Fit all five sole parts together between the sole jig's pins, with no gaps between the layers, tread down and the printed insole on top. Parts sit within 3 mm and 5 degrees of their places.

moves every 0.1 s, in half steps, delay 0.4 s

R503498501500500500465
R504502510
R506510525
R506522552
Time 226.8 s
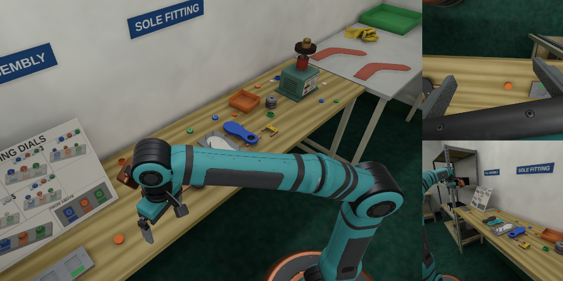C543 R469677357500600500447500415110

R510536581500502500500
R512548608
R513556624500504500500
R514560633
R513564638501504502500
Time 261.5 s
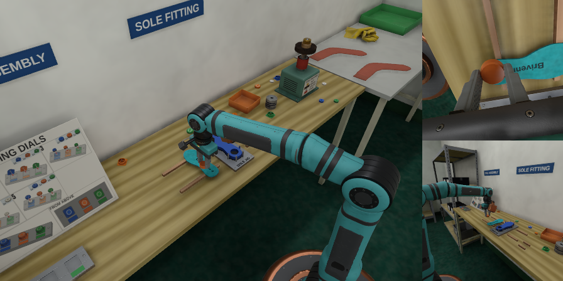C543 R493723455500600499432500573032

R596506588
R574516567
R548526545
R525528523
R510520510
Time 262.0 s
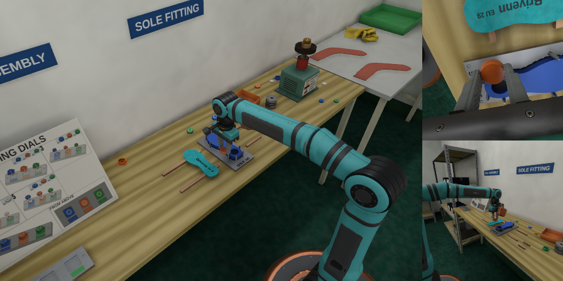C543 R514724475500600499432500573032

hold
R501500499501502501500
R501498499
hold
R501498499500500500500
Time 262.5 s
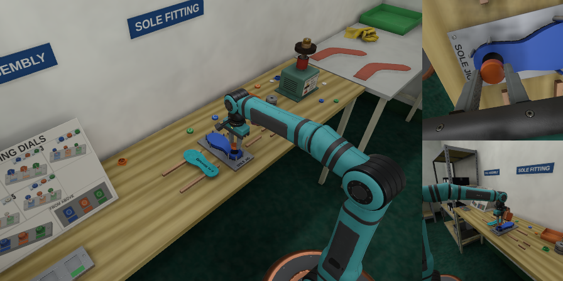C543 R524728484500600500432500573032

hold
hold
R501506496
R501516496
R501528496
R500532497
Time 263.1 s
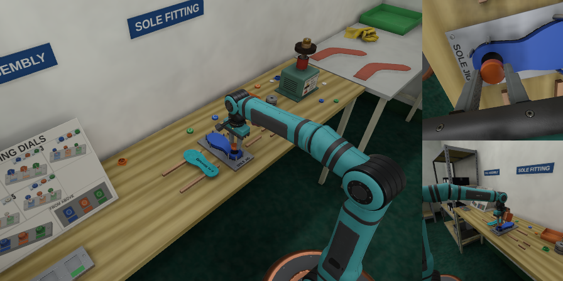C543 R524729484500600500432500573032

R501530499
R501524499
R501518499
R501512499
hold
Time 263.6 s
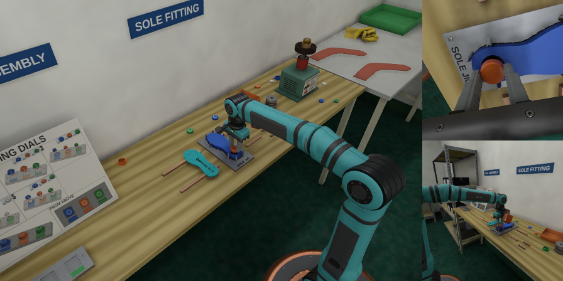C543 R524733484500600500432500573032

R501502499500500500510
R501500499500500500507
hold
hold
hold
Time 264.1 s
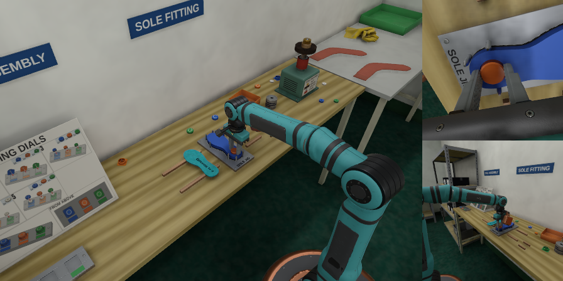C543 R524736484500600500432500573034

hold
hold
R500498497
R500498494
hold
R500498494
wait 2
R499484499
R499472499
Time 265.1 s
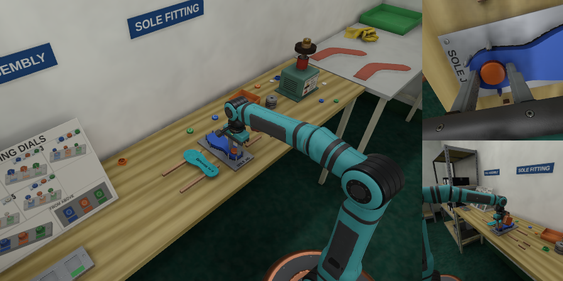C543 R524736484500600500432500573039

R499468499
R500474497
hold
hold
hold
R501496499500500500469
